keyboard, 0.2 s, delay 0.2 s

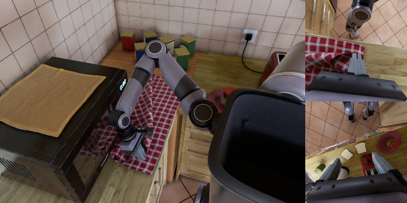R 640 443 617, 0 100 0, -90 0 44, 94. L -59 768 478, 33 93 -13, -34 -1 -94, 3. Camera 844, -1 69 72, 100 2 0

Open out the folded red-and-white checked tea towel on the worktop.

L> a15 r31 w1 i2 j6 x1
